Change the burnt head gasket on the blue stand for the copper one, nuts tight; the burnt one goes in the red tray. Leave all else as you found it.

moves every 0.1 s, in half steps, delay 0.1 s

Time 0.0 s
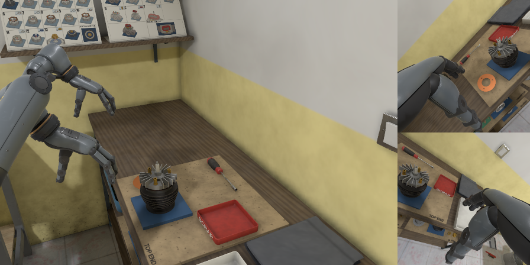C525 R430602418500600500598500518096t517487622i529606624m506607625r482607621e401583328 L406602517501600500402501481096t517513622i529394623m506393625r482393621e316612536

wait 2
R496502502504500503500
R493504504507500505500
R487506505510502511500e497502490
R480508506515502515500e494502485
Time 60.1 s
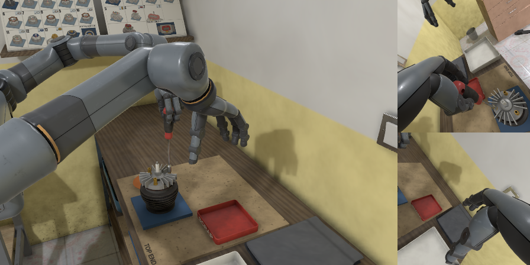C525 R504578403500600500569500573096t517487622i529606623m506607625r482607621e427551322 L472594485500600500444500583029t517476623i526430624m506431624r487460567e379554541

L498498501500404500500t501488498m500506498
L500500500501404497500t501487497i500505499m500507498r500500497
L502500499502400499500t502487497i500505499r500500497
L501498497502396499500t502486496i499507498m500509497r500500497
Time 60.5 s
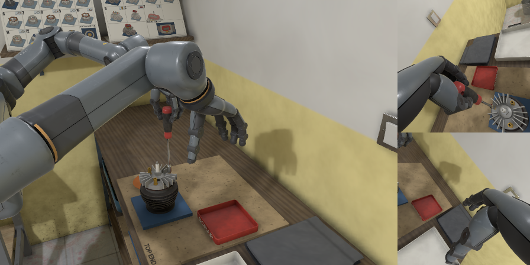C525 R503577403500600500568500573096t517487622i529606623m506607625r482607621e427551322 L471594485499600500404499528024t517473623i525433624m506433624r487460563e372546541

L501500497502394499500t502485496r500500497e543466462
L502500499502392499500
L500498500502390499500r500499497e566466436
L500498500502388499500e567462422
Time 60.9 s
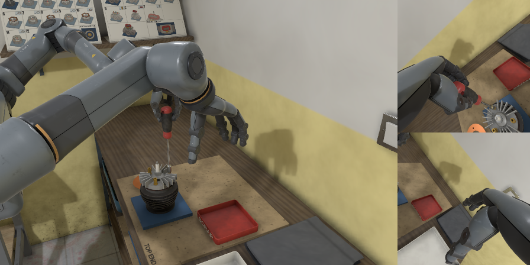C525 R504577403500600500568500573096t517487622i529606623m506607625r482607621e427551322 L472594485500600499412499452023t517473623i525434624m506433624r487459560e380539534

L502498499503390501500
L501498497503390501500r500499499e567480413
L499500498501390502500e554468397
L497498499501394502500e540458382
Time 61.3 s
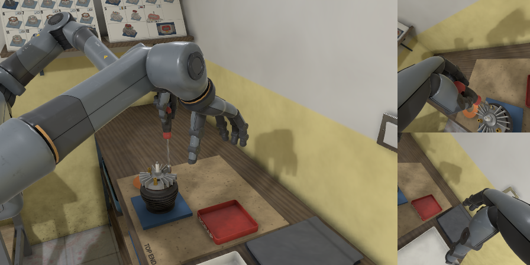C525 R504578403500600500568500573096t517487622i529606623m506607625r482607621e427551322 L472594485501600499475500403023t517473623i525434624m506433624r487458557e394534517

L496496497501430502500e523472415
L498496496503474501500
hold
L497498504500500500500
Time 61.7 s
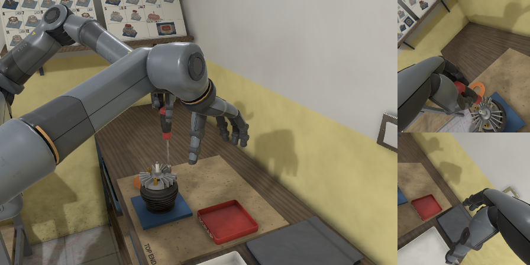C525 R504578403500600500568500573096t517487622i529606623m506607625r482607621e427551322 L472594485500600500526500404023t517473623i525434624m506434624r487458557e399528500

Lt502488497i500505499m500507498
L500498500t501495499i500502499m500503499
L502498499498508501500t500501500i500499500m500499500e492488493
L501500502498546501500i500499500m500499500e468470508
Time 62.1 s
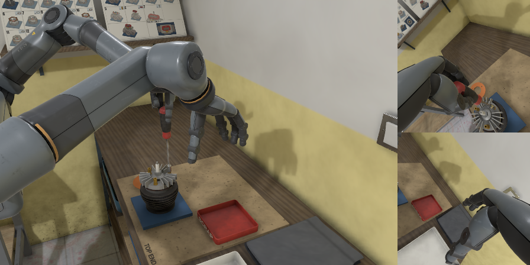C525 R504578403500600500568500573096t517487622i529606623m506607625r482607621e427551322 L472593485500600500527500404024t517474623i525433624m506433624r487458557e399528500

L498500501500590500500t500501500i500498500m500498500
L495498503499614498500t500502500i500498500m500498500
L495498503497618499500t500505500i500495500m500495500r500500501
L498500501497620499500t499507500i500495500m500493500r500501505
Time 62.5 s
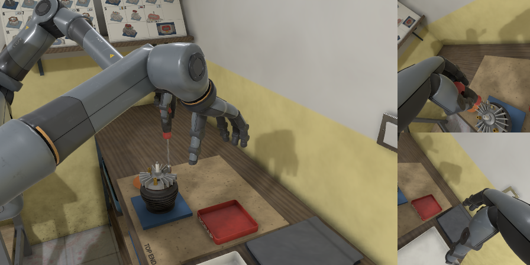C525 R504578403500600500568500573096t517487622i529606623m506607625r482607621e427551322 L472593485500600500471500404028t517476623i526431624m506431624r487458557e389523509

L502502499500620500500t499507500i500496500m500495500r500502506
L502502499500618500500t500503500m500498500r500502506e432536581
L500500500497616499500t501500500i500499500r500501505
L498498501497608499500t500499500
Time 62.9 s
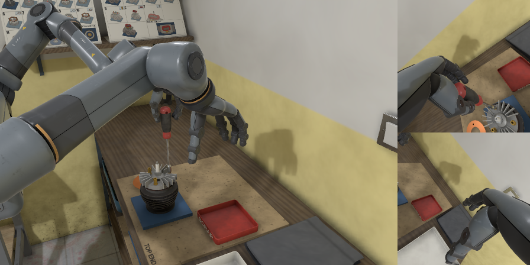C525 R504578403500600500568500573096t517487622i529606623m506607625r482607621e427551322 L472594485499600501408500462041t517483623i526426624m506425625r487460563e375528528

L499500503497596499500t500499500e478534536
L503500501497590499500r500500501e501546531
L504500498497592499500e522580538
L502502499498594501500e541606535
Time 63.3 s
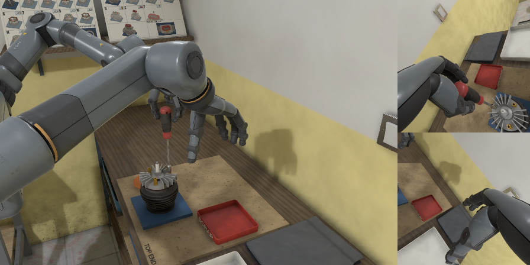C525 R503577403500600500568500573096t517487622i529606623m506607625r482607621e427551322 L471593485500600500406500535040t517482623i526426624m506425625r487460566e370537537

L501502502498602501500e563610517
L499502503498612501500
L498500501498620501500t500494500i500505500m500506500
L499500498498620501500t500489500i499510500m500511500
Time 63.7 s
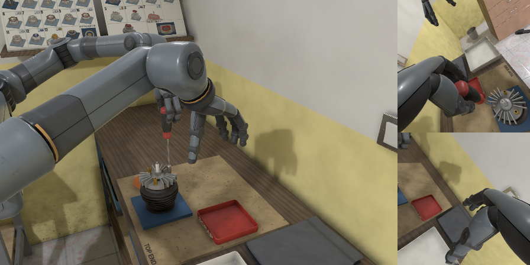C525 R504577403500600500569500573096t517487622i529606623m506607625r482607621e427551322 L472593486501600500457500590040t517482623i526425624m506425624r487460567e382558540

L500500496499590503500t500497500i500501500m500501500e574514443
L500500496501540502500t500492499i500502500m500502499r500499498
L497500499503478501500t501488497i500505499m500503498r500500497
L496500505501422502500t501486497i499507499m500506498r500500497
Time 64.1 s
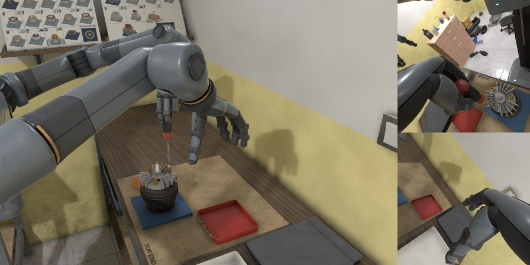C525 R504578403500600500569500573096t517487622i529606623m506607625r482607621e427551322 L472593485501600500517500598029t517475624i526429625m506430624r487460566e396562531

L496500505501392502500t502487497i499510498m500506499r500500497e416476555
L496500502500384500500i499511498m500505499r500500497
L499500498499390498500t503487497m500505499r500500497e418436525
L502500495499398498500r500500497e431406498
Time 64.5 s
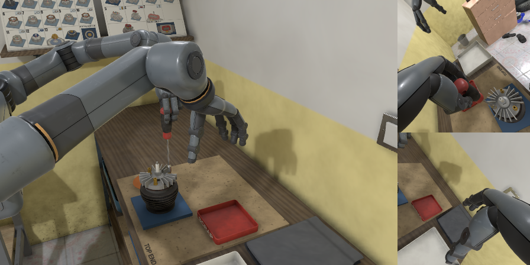C525 R503577404500600500568500573096t517487622i529606623m506607625r482607621e427551322 L472593486500600501450499587023t516472623i526430625m506435623r487460562e381557541

L501500497500404500500e450408481
L498500501500406500500r500499497
L498500501500406500500
L500500500502402499500
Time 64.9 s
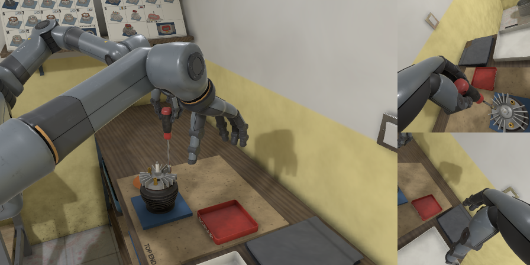C525 R504578403500600500568500573096t517487622i529606623m506607625r482607621e427551322 L472593485499600500405499532023t516472623i526431625m506435623r487459559e371541539

L502500499502392499500r500499499e534460457
L502500499502382499500
L501500497502378499500e568460428
L502500499502378499500
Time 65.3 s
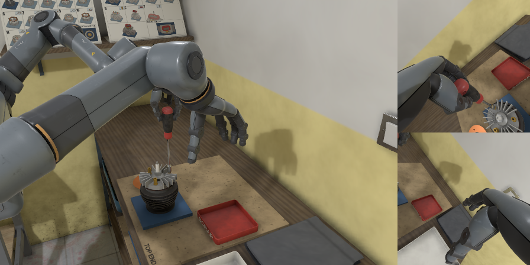C525 R504578403500600500568500573096t517487622i529606623m506607625r482607621e427552322 L471593486499600499410499455023t516472623i526431625m506435623r487458557e377533530

L502500499503378501500e576474404
L500500500503378501500t502491498i499506498m500502499e572484396
L499500498503380501500t500499500i500501500m500501500e569498403
L499500498503400501500t500501500i500499500m500499500e553506420
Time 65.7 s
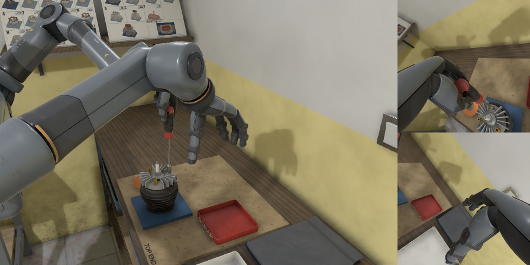C525 R504578403500600500569500573096t517487622i529606623m506607625r482607621e427552322 L472593486501600499480499402023t516473623i526431625m506435623r487458557e392527511

L499500498501446502500t500501500i500498500m500498500
L500500500501502502500t500501500i500498500m500497500
L499500503500562500500t500502500i500497500m500497500
L497498504500602500500t501507500i501495500m500494501r500501503e444480566
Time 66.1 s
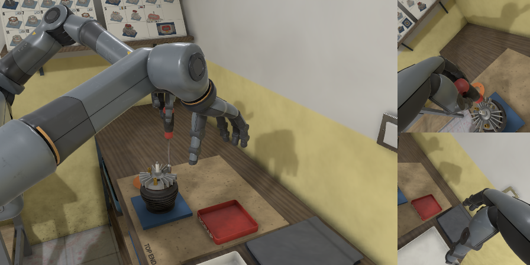C525 R504578403500600500569500573096t517487622i529606623m506607625r482607621e427552322 L472593485500600500521500402027t516475623i526429625m506433623r487458557e398528502

L496498502500616500500m500494501r500501505
L497498499500620500500i500498500m500495501r500501505e424500587
L499500498497622499500r500501506
L500502500497620499500i500501500r500501505e426530587
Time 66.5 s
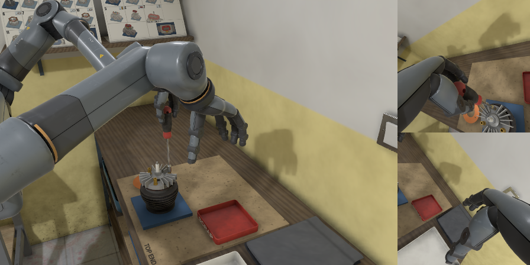C525 R504577403500600500568500573096t517487622i529606623m506607625r482607621e427551322 L472593485500600500443500418039t516481623i526424625m506426624r487459561e385526518

L499502503498618501500m500499500
L498500501500612500500r500500502
L500498500499602498500e465536541
L502498499497594499500
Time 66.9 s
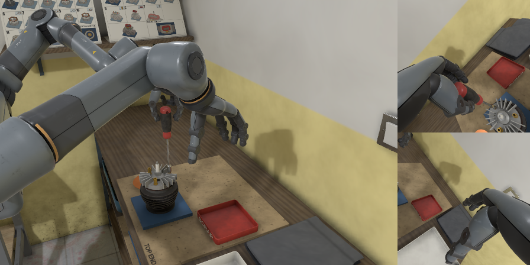C525 R504578403500600500568500573096t517487622i529606623m506607625r482607621e427551322 L471593485499600501400499490040t516481623i526425625m506425625r487460566e372534534

L502500499497592499500e506560533
L502500499497592499500e529592537
R501500502 L501502502498596501500e550610526
L502502504498606501500e571598501
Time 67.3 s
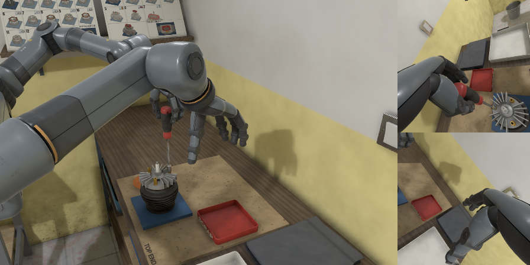C525 R504577403500600500568500573096t517487622i529606623m506607625r482607621e427551322 L472593485500600501418500557040t516481623i526425625m506425625r487460567e373546541

L501500502498616501500t500497500i500503500m500503500
L501498497498620501500t500492500i499509500m500509500
L500500496499614503500t500498500i500501500m500501500e590522435
L498500496499570503500t501493499i500503499m500503499r500500499
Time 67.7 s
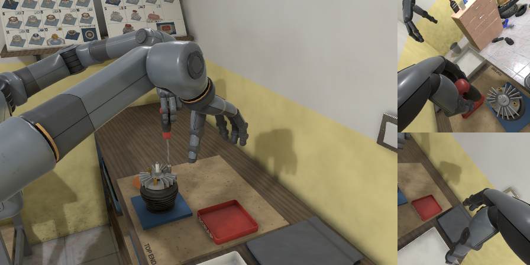C525 R504577404500600500568500573096t517487622i529606623m506607625r482607621e427551322 L472593486501600500486500599033t517478623i526429625m506428625r487460567e389562537

L498500496501516502500t500501500i500502500m500504500r500500501
L496500502503454501500i500501500
L496498505503408501500m500504500e429484553
L496498505500388500500t500495499i500503499m500501499r500500499
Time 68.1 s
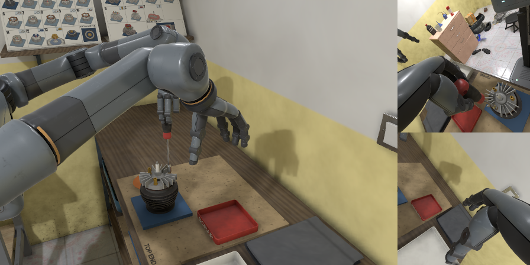C525 R504578403500600500569500573096t517487622i529606623m506607625r482607621e427551322 L472593485500600501502499600029t517477623i526430625m506433625r487460567e394563534

L497500499499384498500t501488498i500506499m500503498r500500497e410452540
L500500496499390498500t500496500i500504500m500501500r500500499
L500500496500398500500t501499500i500501500e446444506
L501500497500402500500t501493499i500504499m500503499r500500499
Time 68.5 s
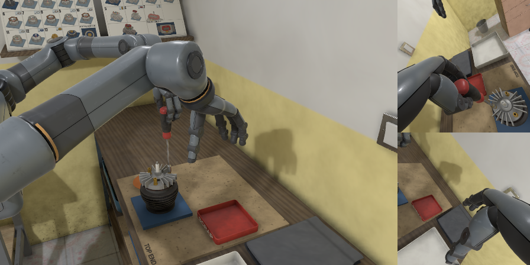C525 R504577403500600500568500573096t517487622i529606623m506607625r482607621e427551322 L472593486500600501428499569024t516474623i525432625m506435624r487460565e376554542

L500500500499404498500t502486497i500506498m500506498r500500497
L500500500499402498500i499507498
L500500500502394499500t502485496i499509498m500507498r500500497
L502500499502384499500r500500497e554464456
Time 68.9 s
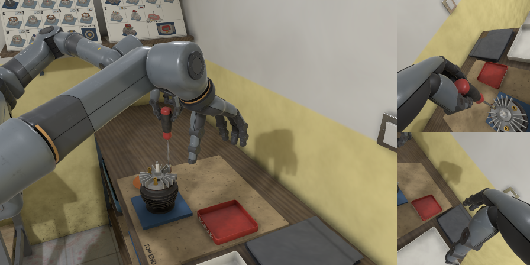C525 R504577403500600500568500573096t517487622i529606623m506607625r482607621e427551322 L471593486499600499400499505022t516473623i525432624m506437624r487460563e373546541

L503500496502380499500
L503500496502378499500r500500497e575462424
L502500499503378501500e575462411
L500500500503378501500e572472405
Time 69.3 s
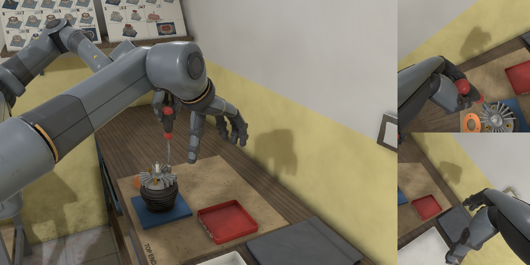C525 R504578403500600500569500573096t517487622i529606623m506607625r482607621e427551322 L472593485500600498432499427021t516473623i525432625m506437624r487460560e386539529

L500500500504378503500r500499498e561460389
L500500500504384503500e545448370
L499498498504424500500e523464406
L501498497502470499500t503486496r500499499
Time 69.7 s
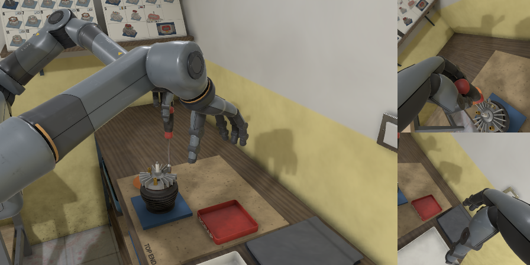C525 R504577403500600500568500573096t517487622i529606623m506607625r482607621e427551322 L472593486499600499514499401021t516473623i525433624m506437624r487459558e398530506

L499498503t503488497i499508498m500505498
Lt502491498i499507499m500504499r500498499
hold
Lt501490498
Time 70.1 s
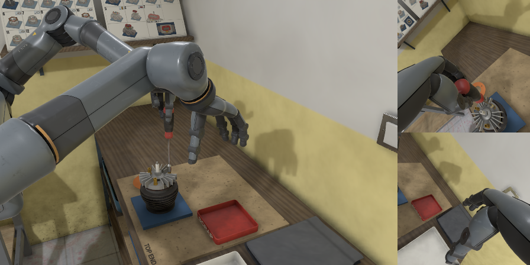C525 R504577403500600500568500573096t517487622i529606623m506607625r482607621e427551322 L472593486500600500527500404022t517473623i525432625m506437624r486458556e399529501

Lt501494499i500504499m500502499
L501500497502502499500t500499500i500500499m500500499r500501500e497492490
L500500500500524500500t500501500i500499500m500499500e483476493
L499500503500568500500i500498500m500498500
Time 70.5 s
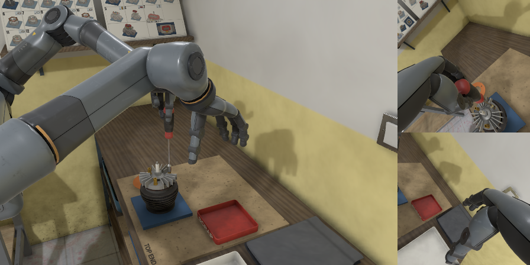C525 R504578403500600500568500573096t517487622i529606623m506607625r482607621e427551322 L472593485500600500526500403023t517474624i525432625m506437624r486457556e399528501

L499500503499604498500t500502499i500498500m500497500
L499500503497618499500t500502500i500497500m500497500
L499500503498618501500t500507500i501494500m500490500r500501504
L500500500500618500500r500501505e428520590
